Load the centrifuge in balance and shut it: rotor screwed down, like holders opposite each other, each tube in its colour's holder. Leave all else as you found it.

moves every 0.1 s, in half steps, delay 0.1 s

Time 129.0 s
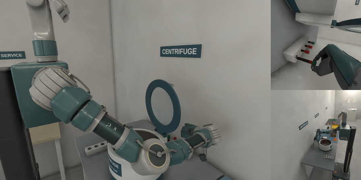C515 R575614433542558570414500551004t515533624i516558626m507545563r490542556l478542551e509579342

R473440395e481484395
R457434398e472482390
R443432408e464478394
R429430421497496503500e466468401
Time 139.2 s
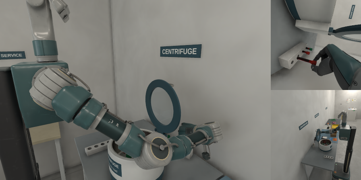C515 R571613433528557577406500535003t515533624i516558625m506545563r490542556l478542551e512575345

R485444384e483488400
R469438392e476486396
R451432403497494497500
R435428414492488493500
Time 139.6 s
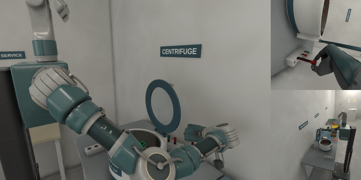C515 R567601409528558577406500534004t515533624i516558625m506545563r490543556l478542551e507572322

R414430433487482489500
R398438451483478486500
R386450476482476484500e472454428
R377464497482474484500e480458445
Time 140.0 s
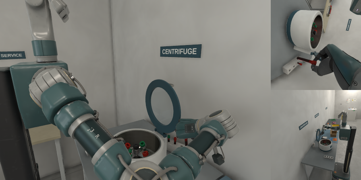C515 R549588395524563574403512521004t515533624i516558625m506545563r490543556l478542551e500564304

R374484521482474484500e487474469
R377502538481474486500
R384522555481476486500
R391534564483476486500
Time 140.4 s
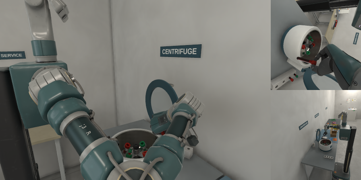C515 R523586400519570569403525501004t515533624i516558625m506545563r490543556l478542551e500562302

R408542565487482489500
R429542559490488493500
R451534543495494496500
R469522526
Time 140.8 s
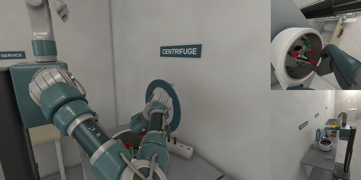C515 R506595412517575564406531488004t515533624i516558625m506545563r490543556l478542551e502571313

R484512512
hold
hold
hold
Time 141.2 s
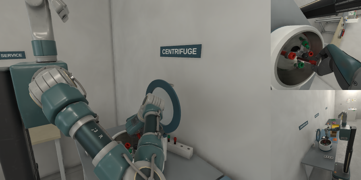C515 R503597414517575564406531487004t515533624i516558625m506545563r490543556l478542551e502572314

R500510500
R503524497
R506530494499500502500
R509528492
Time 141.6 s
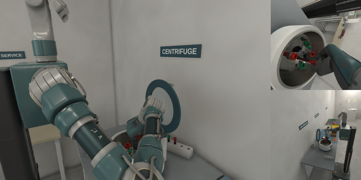C515 R504601413516575564406531487004t515533624i516558625m506545563r490543556l478542551e501573313

R511536491500500500500
R512546487
R514548488
R514542488
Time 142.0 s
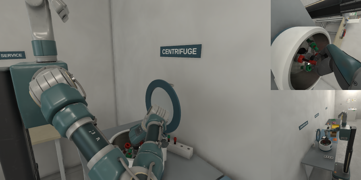C515 R507610411516575564406531488004t515533624i516558625m506545563r490543556l478542551e498574311

R509530492
R504518495
hold
hold
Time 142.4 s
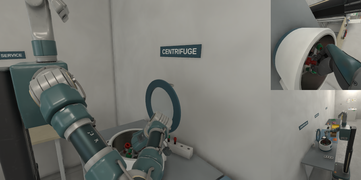C515 R509615410516575564406531488004t515533624i516558625m506545563r490543556l478542551e497574310

R497500501
hold
hold
hold
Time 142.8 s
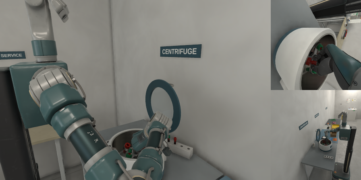C515 R509615410516575564406531488004t515533624i516558625m506545563r490543556l478542551e497574310

R497498501t500507498i501493498
Rt501500500i500499500
Rt500499500i500501500
R497498501t500498500i500501500
Rt500498500i500502500
